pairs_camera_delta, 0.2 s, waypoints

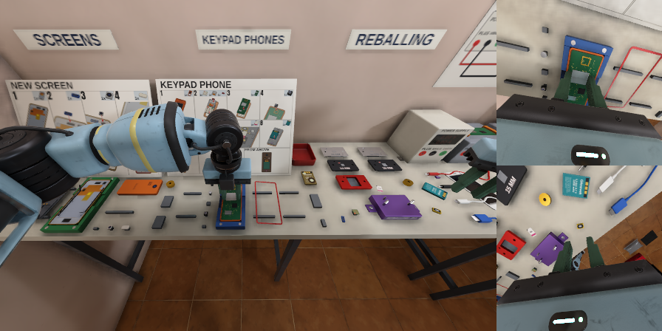R 529 58 398, 0 71 70, 87 34 -35, 28. L -49 83 473, 0 72 69, 100 0 0, 29. Base. Head 0 44. Camera 1272, 0 -72 -69

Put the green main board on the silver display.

R: position x=+1 y=+0 z=-1 | L: position x=+0 y=-4 z=-4 grip=+5 | base forward=+0 left=+0 turn_left=+0.0 | head pan=-0.1 tilt=+0.0
